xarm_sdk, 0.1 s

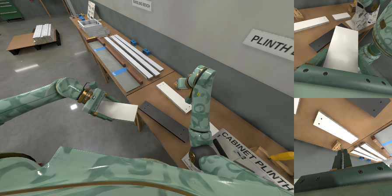R 529 -131 256, 56 7 -83, -13 99 -1, 6. L 323 213 249, 0 -76 -64, -100 -1 0, 90. Base. Head 9 53. Camera 105 12 672, 60 10 -79, 16 -99 0
right.set_servo_cartesian([528.9, -131.0, 256.2, -179.3, 34.2, -172.1])
right.set_gripper_position(47)
left.set_servo_cartesian([322.8, 213.2, 249.0, 179.8, -49.9, -89.5])
left.set_gripper_position(694)
base.move(0.0, 0.0, 0.0)
head.move(9.1, 52.6)

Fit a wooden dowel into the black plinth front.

right.set_servo_cartesian([516.1, -117.8, 240.9, -179.4, 34.0, -172.1])
right.set_gripper_position(0)
left.set_servo_cartesian([322.7, 213.1, 249.6, 180.1, -49.9, -89.8])
left.set_gripper_position(614)
base.move(0.1, 0.1, 0.0)
